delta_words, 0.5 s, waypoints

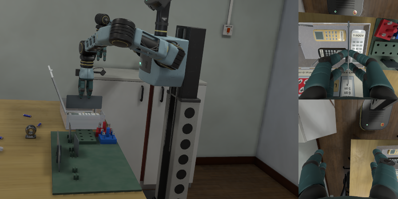R -271 254 2066, 0 100 0, 30 0 -96, 112, tips 19 -66 131, 19 66 131, -19 66 131, -19 -66 131. L -263 380 1582, 0 100 -1, 32 -1 -95, 0, tips 19 7 130, 19 -6 131, -19 -6 130, -19 7 130. Base. Camera 525, 2 23 97, 99 -10 0

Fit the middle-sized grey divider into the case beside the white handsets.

R right 0t500500500i500500500m500500500r500500500 L right 1 down 3 near 1 tipaway 0t500484492i500525486m500524486r500478486 B500500500
